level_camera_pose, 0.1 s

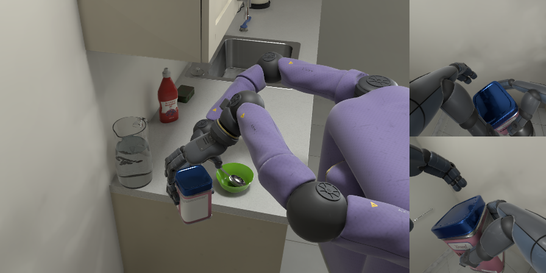R -26 712 757, 34 34 -88, -93 1 -36, 69, tips 17 -1 106, 26 84 107, 7 84 107. L -23 625 739, -7 99 12, 93 3 36, 83, tips 16 18 100, 26 -100 102, 7 -100 102. Camera 929, 0 58 81, 100 0 0
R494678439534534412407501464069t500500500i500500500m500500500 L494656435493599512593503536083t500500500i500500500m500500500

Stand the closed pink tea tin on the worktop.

R494678444530535411405500468054t502524501i500474498m500486500 L496652427488599509595509529083m500499500
